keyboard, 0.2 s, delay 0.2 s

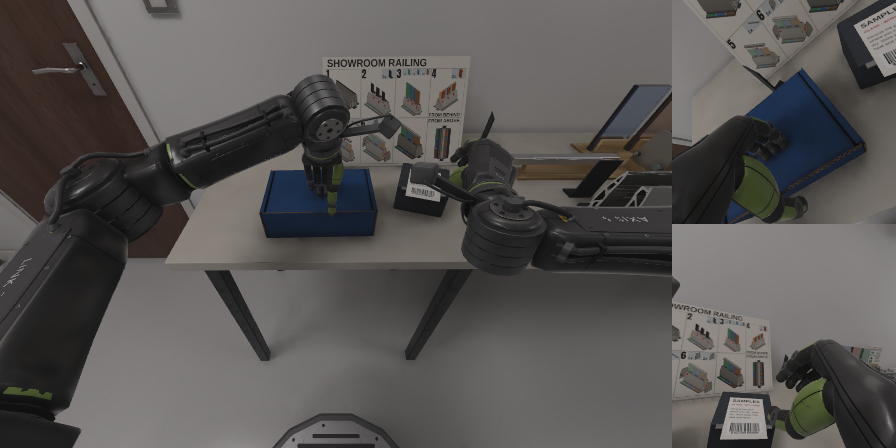R 209 261 397, -5 65 76, 54 -62 57, 31, tips 14 24 124, 21 70 125, 4 70 125, -12 70 121, -27 72 109. L -10 347 419, 0 98 -18, 3 -18 -98, 63, tips 15 -7 124, 22 -85 125, 4 -86 125, -12 -82 122, -27 -82 109. Base. Head 0 45. Camera 446, 0 71 71, 100 0 0

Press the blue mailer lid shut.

R> a7 f6 w3 q1 l7 L> x1 index -2 -1 0
